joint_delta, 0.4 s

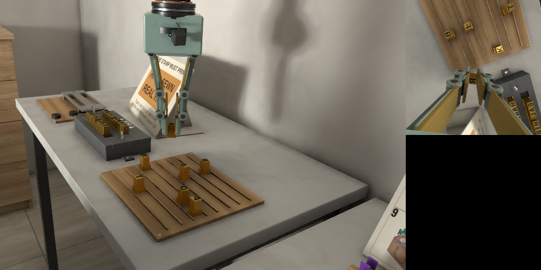R joints -11 48 94 0 37 131, 852 167 86, 1 0 -100, -87 50 -1, 15. Torso joints 148. Camera 450 -512 369, 55 75 -36, 82 -57 6

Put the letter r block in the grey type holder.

R445460561496484385485
